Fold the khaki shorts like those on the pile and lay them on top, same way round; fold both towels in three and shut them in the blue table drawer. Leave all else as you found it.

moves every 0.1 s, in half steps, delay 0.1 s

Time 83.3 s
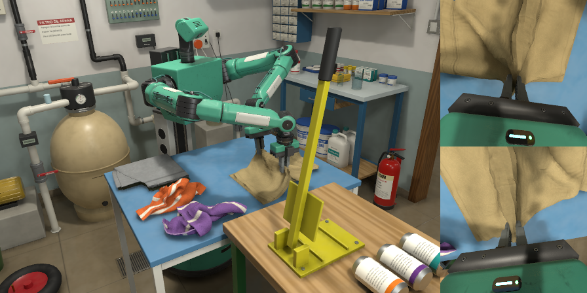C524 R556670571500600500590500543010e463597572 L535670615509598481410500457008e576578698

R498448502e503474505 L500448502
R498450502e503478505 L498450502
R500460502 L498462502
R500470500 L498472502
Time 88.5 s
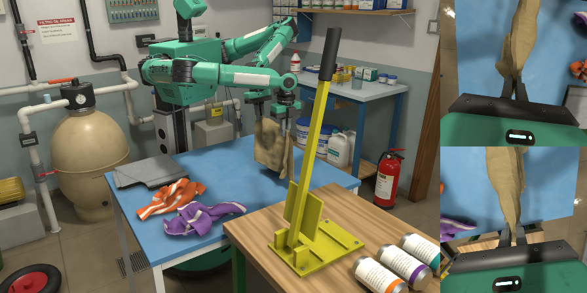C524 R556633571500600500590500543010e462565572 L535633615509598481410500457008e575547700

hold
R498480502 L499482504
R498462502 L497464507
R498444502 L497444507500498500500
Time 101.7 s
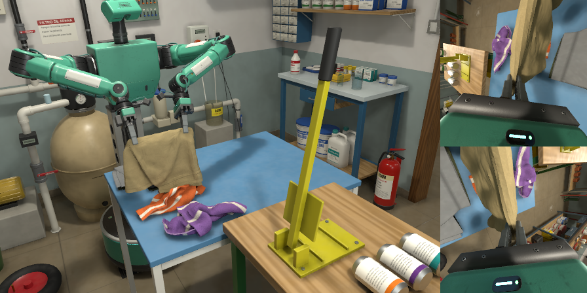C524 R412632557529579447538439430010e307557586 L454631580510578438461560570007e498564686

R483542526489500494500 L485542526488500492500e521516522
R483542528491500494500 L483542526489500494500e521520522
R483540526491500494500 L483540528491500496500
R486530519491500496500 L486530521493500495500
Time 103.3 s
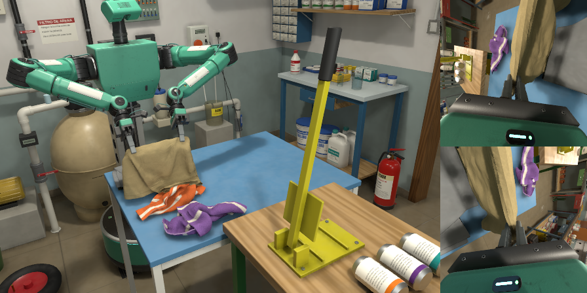C524 R407643565533572439535431437010e303564585 L450643588514571431465569563007e500572688

hold
hold
hold
hold
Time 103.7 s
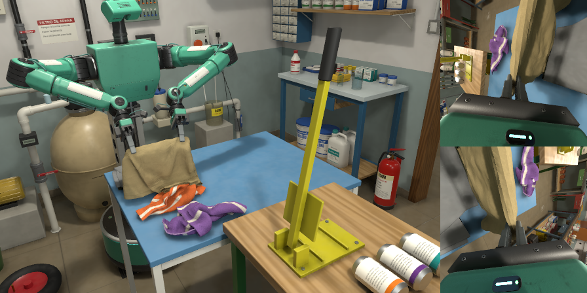C524 R407643565533572439535431437010e303564585 L450643588514571431465569563007e500572688

hold
hold
hold
hold
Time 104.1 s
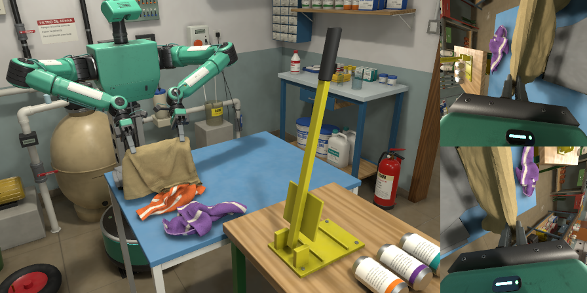C524 R407643565533572439535431437010e303564585 L450643588514571431465569563007e500572688

hold
hold
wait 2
B496500500
B485501500
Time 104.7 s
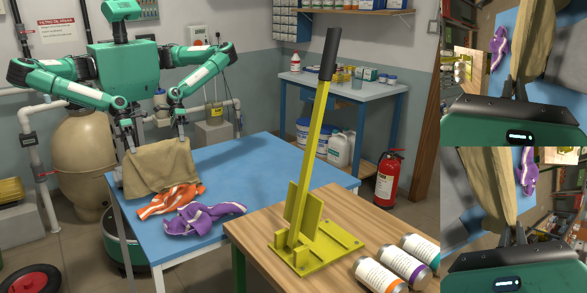C524 R407643565533572439535431437010e303564585 L450643588514571431465569563007e500572688

B469501500
B458502500
B454504498
B460505497
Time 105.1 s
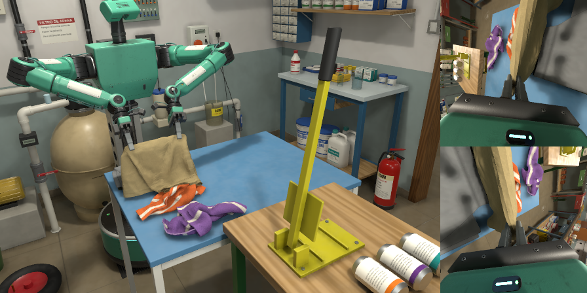C524 R399643579534572439535431437010e295564599 L442642602514571430465569563007e492572702

B476502499
hold
hold
hold
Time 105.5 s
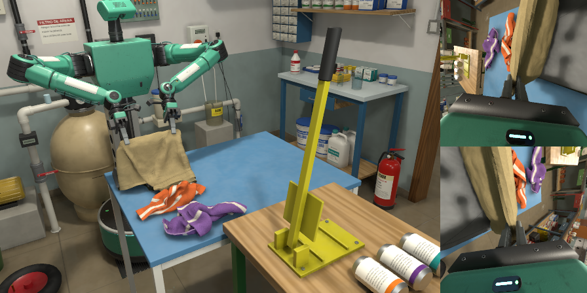C524 R396643585533572439535431437010e293565605 L439643608514571430465569563007e489572707

hold
hold
hold
hold
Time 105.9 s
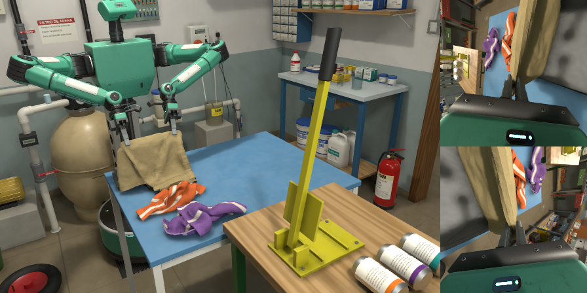C524 R396642584534572439534430437010e293564604 L439642608514570430465569563007e490572707

hold
hold
hold
L498502498
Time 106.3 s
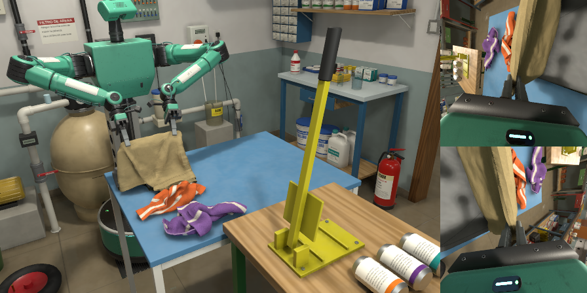C524 R396643584533572439535431437010e293564604 L439643607514571431465569563007e490572707

hold
hold
hold
hold
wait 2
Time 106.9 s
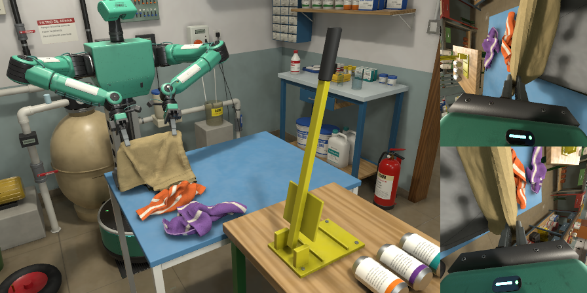C524 R396643584533572439535431437010e293564604 L439643607514571431465569563007e489572707

R499502496e508498500 L499500496e511500516
Re509500502 Le512502518
Re507502503 Le512504520
Re505504503 Le512506520
R500500498e505506503 Le512508520
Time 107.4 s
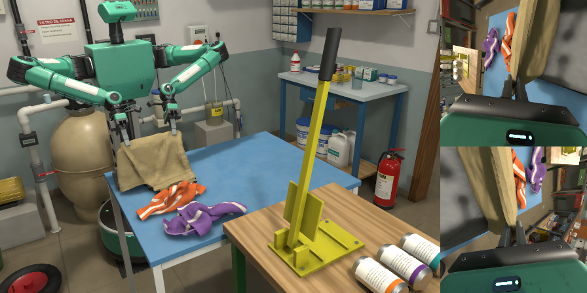C524 R396643584533572439535431437010e292566605 L439643607514571431465569563007e489573707

Re503508505 Le513510522
Re503510505 Le513512522
Re501512506 Le511512524
Re501514506 Le511512524
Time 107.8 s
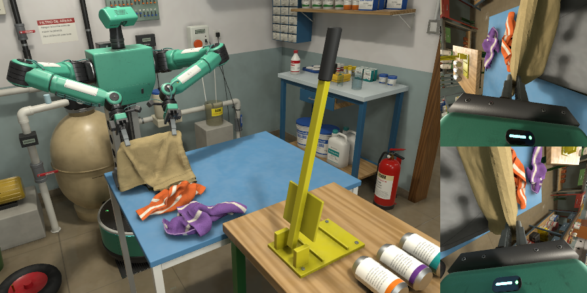C524 R396643584533572439535431437010e291569605 L439643607514571431465569563007e490575708

Re502514508 Le511516524
Re502514508 Le511516524
Re502514508 Le511516524
Re502514508 Le509516525
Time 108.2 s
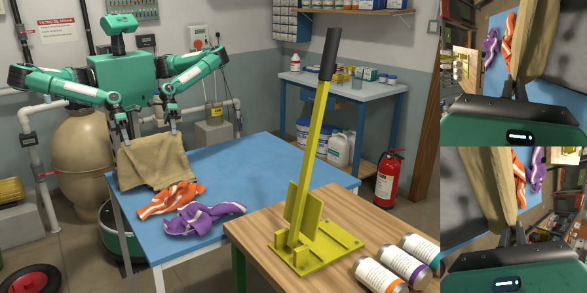C524 R396643584533572439535431437010e289573607 L439643607514571431465569563007e489579710

Re504514507 Le509516525
R499504496e504512507 Le509514523
Re506508507 Le511514522
Re507508505 Le510512520
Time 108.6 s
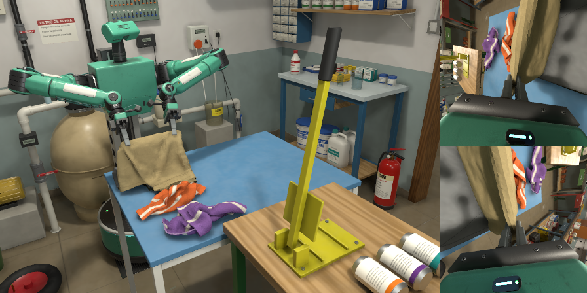C524 R396643584533572439535431437010e287578609 L439643607514571431465569563007e489583712

Re507506505 Le510510520
R499504496
hold
hold
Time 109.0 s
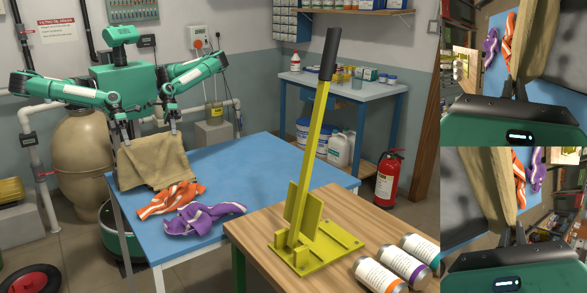C524 R396643584533572439535431437010e287580609 L439643607514571431465569563007e489584712

hold
hold
hold
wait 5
R495508505500500498500 L495508505
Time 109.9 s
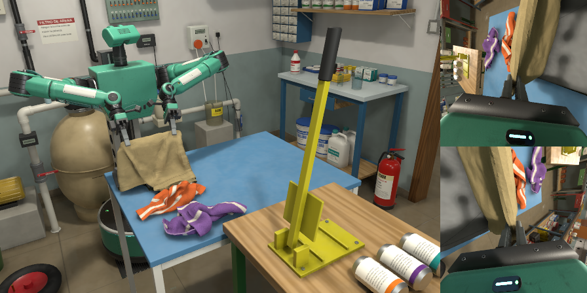C524 R396643584533572439535431437010e287580609 L439643607514571431465569563007e489584712

R489514515498500498500 L491514514498500498500
R484522524496500499500 L487522525495500497500
R482526530495500497500 L484526530493500497500
R480528531495500497500 L482528530495500497500
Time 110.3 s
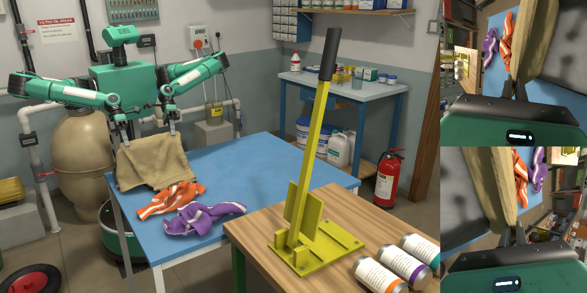C524 R394646588534570438534429438010e286581609 L437646611515569429466571562007e490586713

R480530531495500497500 L482530530495500497500
R481532528495500497500 L481530528495500497500
R481534528 L482532530495500497500
R483534528496500499500e514504497 L483534528495500497500e513514514
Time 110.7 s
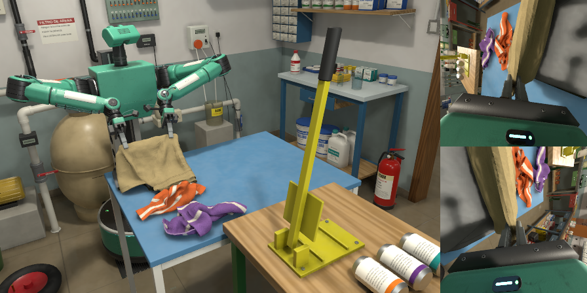C524 R390651595536567435532426441010e283585608 L433651618516566426468574559007e492589714

R483536528495500497500e518506496 L483534528495500497500
R483534528495500497500 L483534526495500497500
R483536526495500497500 L483536526495500497500
R483536526495500497500 L483538526495500497500
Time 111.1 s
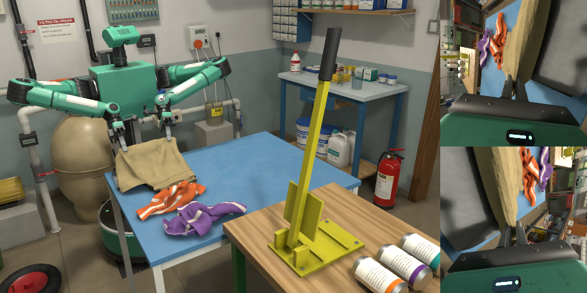C524 R387658602537564433531423444010e283588608 L430658625517563424469577556007e492593713

R483538526496502499500 L483538526495500497500
R485538526496500499500 L483536526495500497500
R484536524495500497500 L483536526495500497500
R483536526495500497500 L483536526495500497500e507524503
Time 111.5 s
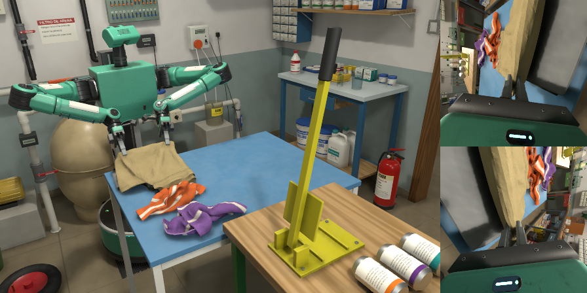C524 R383666608538561431529421446010e285594606 L426665631519559422471579553007e492600712

R483538526495500497500 L485538526495500497500
R485540526495500497500e537522490 L484538524495500497500
R486538523495500497500 L486538523495500497500
R489530517496500499500 L488530519
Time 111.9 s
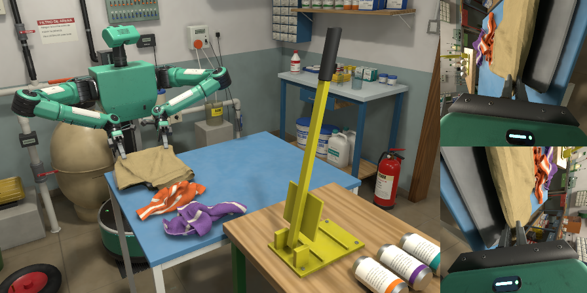C524 R380673614540558429527418449010e288600604 L423673637520556420472582550007e492606709

R492522510 L490522512498500498500
R495514505
R496506501500500500500 L498506500
hold
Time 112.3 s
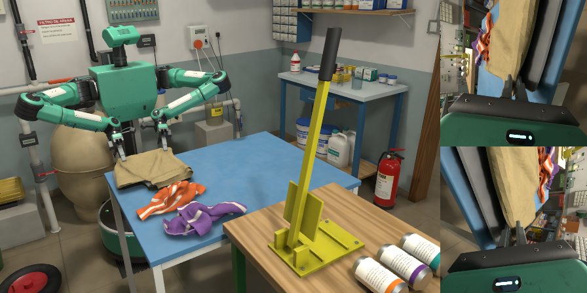C524 R379676616540556428527417451010e290604603 L422676640520555419473583549007e491611708

hold
hold
R494504501504500501500 L494504501504500501500
R489506504509500504500 L489506506509500504500
R485506507509500506500 L485506507509500506500
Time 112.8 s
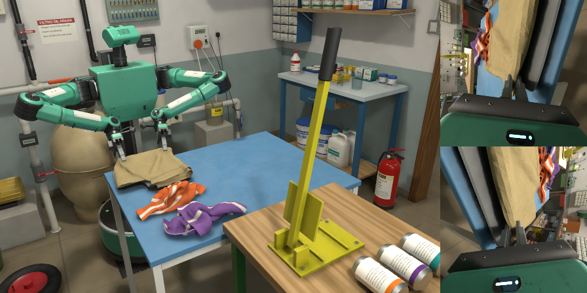C524 R378676617540558429528418449010e289603604 L421676640520557420472582551007e491611708

R485506507509500506500 L485504507509500506500
R491504504 L491504504
hold
R500504498502500500500
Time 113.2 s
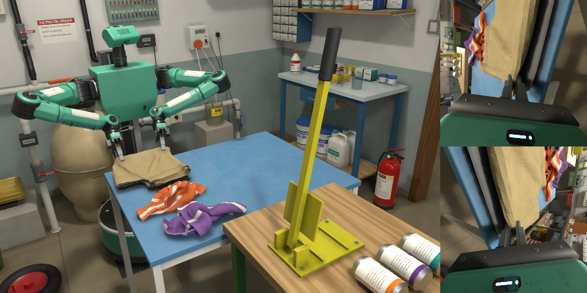C524 R376677618538563432530422445010e287602604 L419677642518561423470578555007e491610708

hold
hold
hold
R499502494500500500504 L501500494
R500500492500500500510 L502498491502500500510
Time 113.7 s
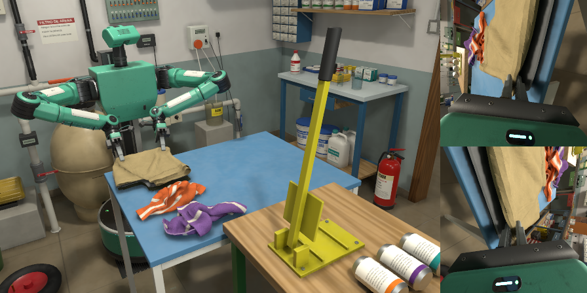C524 R376677618538563432530422445011e287602604 L419677642518561423470578555007e491610708

R502498489500500500506 L502498491
R504496489500500500507 L502496491500500500511
R502496491 L503496493e509486513
R499496496500500500511 L501498496500500500506e509490513
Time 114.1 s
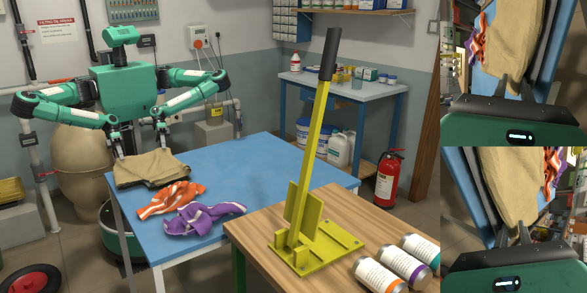C524 R376676617538563432530422445027e286601604 L419675641518561423470578555028e491609708

R495498505504500501500 L495498505504500501500e509490513
R489498517509500504500 L489498517509500504500
R483498528512500508500 L483496526511500506500
R479500535516500509500e515478501 L478498533516500509500
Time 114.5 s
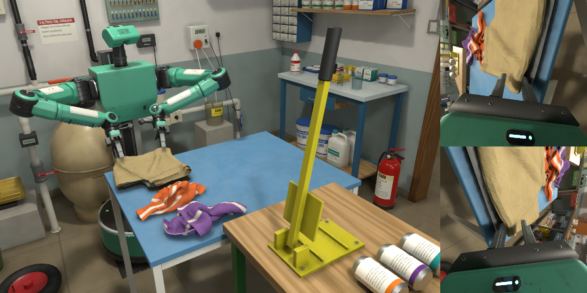C524 R374674621536568436533426441034e285599605 L417674644516566427468574559034e491607708

R479496535520500510500 L479496535521500512500
R480490533525500513503 L479492535525500513503
R484482524528500515500 L484482524528500515500
R490474512528500515500 L492474512528500515500
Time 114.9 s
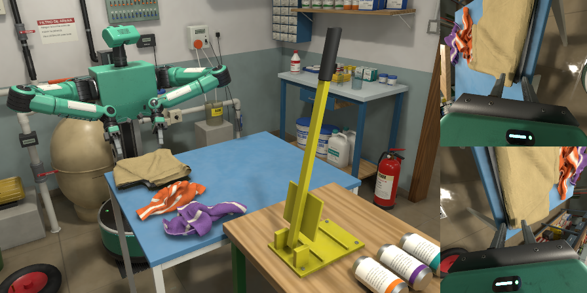C524 R370671628529580448539441430034e281593607 L413671652509579439461559571037e492602710

R495468505525500513500 L496466503523500512500
R498464502520500510505e500454512 L498462500518500511500e510458531
R498460498516500507500 L498460498516500509500
R498460498514500507500 L498458498514500507503
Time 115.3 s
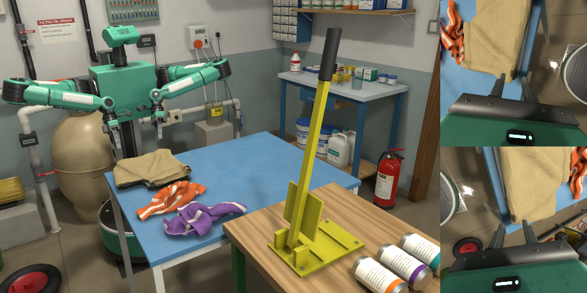C524 R370664629523589460543454422039e278588609 L413664653503587450457546578037e493595713

R498460498514500507500 L498458498514500507500
R500460498514500507500 L500462498514500507500
R500470498509500504500 L499470496509500504500
R499480496507500503500 L499480496507500503500
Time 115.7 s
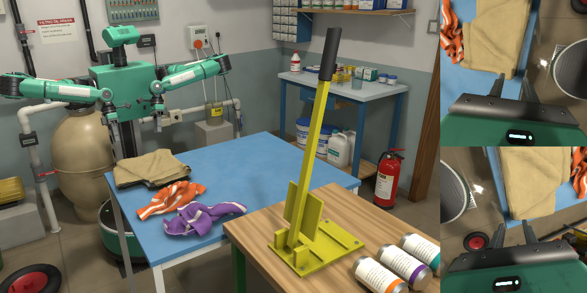C524 R370655630518593469545464418039e274583612 L413655653498591459455536582040e493589716

L499492496
R499500496
hold
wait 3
B506500499
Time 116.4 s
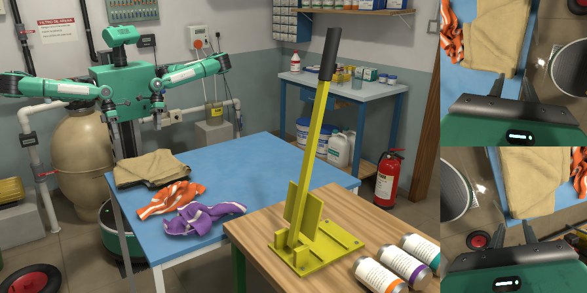C524 R369653630517594470545466418039e274581612 L413653653498592461455534582040e493588717

B518501497
B530502496
B540503494
B549504493
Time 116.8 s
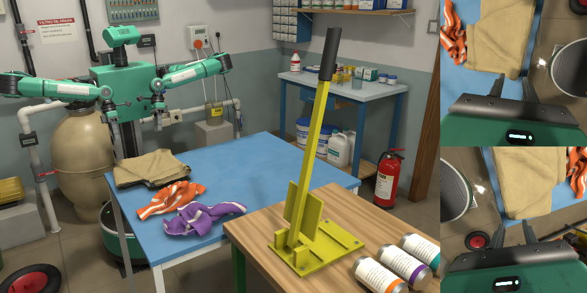C524 R372652624517594470545465417039e277582607 L415652647498592460456535583040e496588710

B554504492
B554504492
B552504493
B549503494
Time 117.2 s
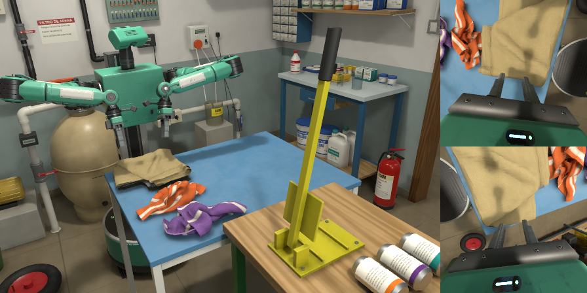C524 R384653603516594470543466416039e288582587 L428653625496592461458534584040e511588683

B540502494
B529501495
B517501497
hold
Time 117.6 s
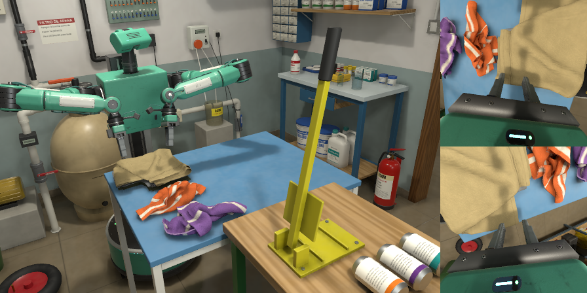C524 R389655587516594471541467415039e295580577 L434655608496592462459533585040e518588673

hold
hold
L499502496
hold
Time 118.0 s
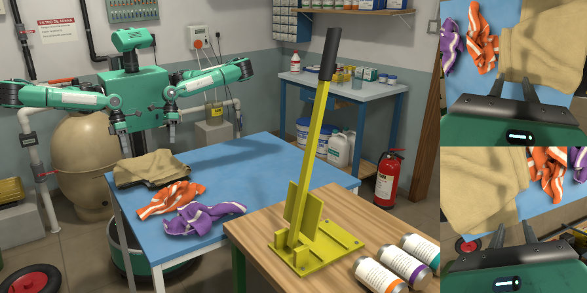C524 R390653589516594470541466416039e296580576 L434653610496592461459534585040e519587672

hold
hold
hold
hold
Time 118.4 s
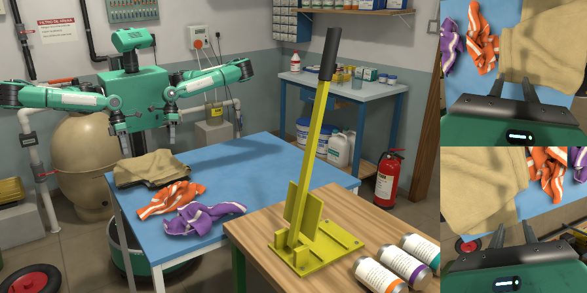C524 R390653588516594470541466415039e296580576 L435653610496592461459534585040e519588672

hold
R500498492506506499503 L502498498500498498500
R502500479510512498500 L503498493499498496503
R501500465515516495500 L504498489499496494500
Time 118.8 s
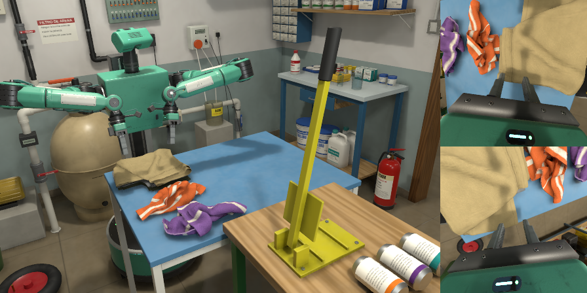C524 R390653586515595473537469413042e294581576 L435653609497592461459535584041e518587671

R504500458519520494500 L505500485501494494500
R503500456523522493500 L505500483501494494500
R503502456523522493503 L505498483501496494500
R503500456521522494500 L505498485498496492500
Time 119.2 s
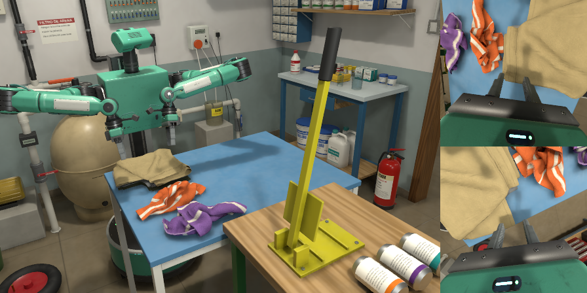C524 R391654578516597484524481405045e291585576 L436653606502592461457536583043e516586669

R505500456521524494500 L505498485498494492503
R505500456521524494500e497514496 L505500485498494492500
R504502458521522494500e500508498 L507500484501494494500
R504500460521522494500e501512496 L505498485501494494500
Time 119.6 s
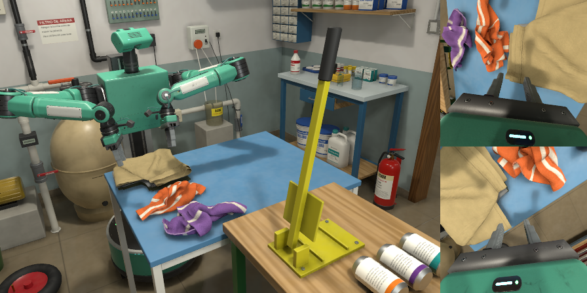C524 R392654568519598497506496400045e289589576 L437654602509592461456539581046e513585665

R506498460521524494503 L505498485498494492500
R506500460521524494500 L505498483498496492500
R506502460521522494505 L505500485500496492504
R507502462521522494500 L507500484501494494500
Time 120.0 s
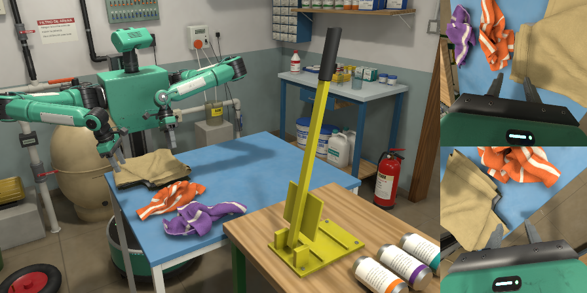C524 R393655559524597510489513401050e289592575 L438654597516591461455541579046e510584662

R507500462521522494500 L505500485499494494500
R505500462519522494500 L505498485499494494500
R506500460519524494500 L505498483499496494500
R506504458521524494500 L504500481497498495500
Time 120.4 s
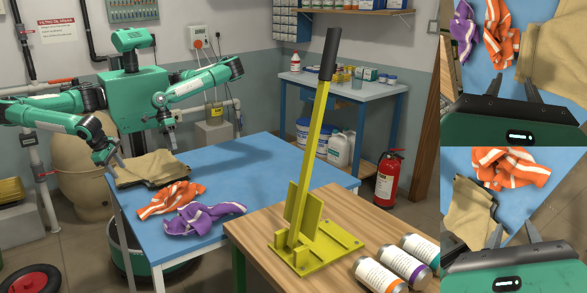C524 R395655549532592522472531409050e291596573 L439654593522590462454544577050e506583658

R507506456521524492500 L504502481495498497500
R507510456521522494500 L504502481496498499500
R507512456521522494500e524518489 L504502479496498499500e490500490
R507516456521524494500 L504504479495498497500
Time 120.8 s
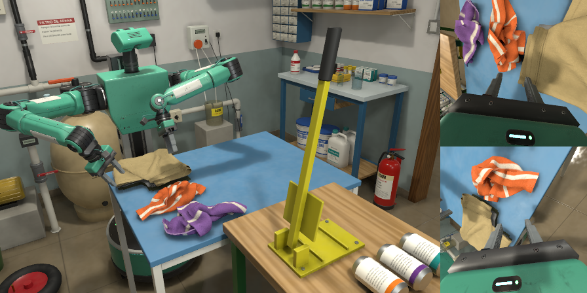C524 R396657540539587530461545420050e294600572 L440655589524589460454546576050e505583657

R508520458521524494500 L504504479
R508522458521522494500 L504506479498498498500
R508524460521522494500 L506506480496498499500
R508524460521524494500 L504506481495498497500
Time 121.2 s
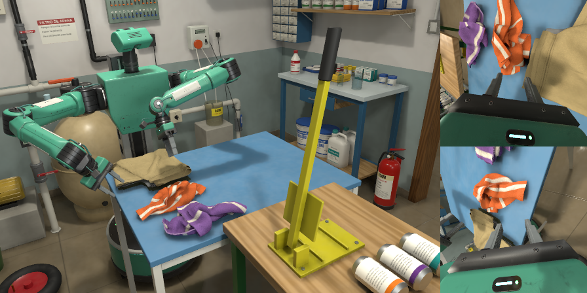C524 R398662530549580536451559436050e298605570 L440656583526587459453549574050e503583654

R506526460519524494500 L504506481495498497500
R504528460519522494500 L502508479
R507528464519522494500 L504508479496498499500
R506522470517518494500 L503506483
